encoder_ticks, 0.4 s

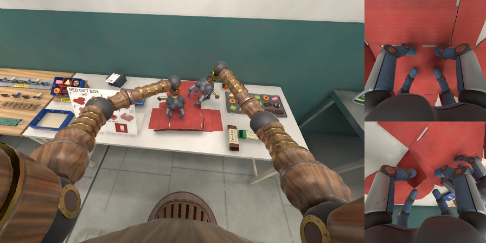R joints 16 56 -55 55 68 -84 -67, 838 -30 944, -3 45 -89, -5 89 45, 70, tips 0 -45 179, 45 0 179, 0 45 179, -45 0 179. L joints 28 64 -92 76 65 -82 -83, 745 109 871, 0 0 -100, 67 74 0, 70, tips 0 45 179, 45 0 179, 0 -45 179, -47 0 179. Torso joints 449. Base. Head 5 55. Camera 106 7 1683, 57 5 -82, 9 -100 0
2231,2685,1427,2676,2817,1096,1282,70,0,-45,179,45,0,179,0,45,179,-45,0,179,2372,2772,1006,2913,2785,1111,1107,70,0,45,179,45,0,179,0,-45,179,-47,0,179,449,0,0,2048,2104,2674

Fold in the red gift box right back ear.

2202,2649,1486,2608,2887,1155,1189,70,0,-45,179,45,0,179,0,45,179,-45,1,179,2369,2763,999,2900,2777,1124,1104,74,0,46,179,47,1,181,-2,-48,180,-52,1,182,448,0,0,2048,2103,2674
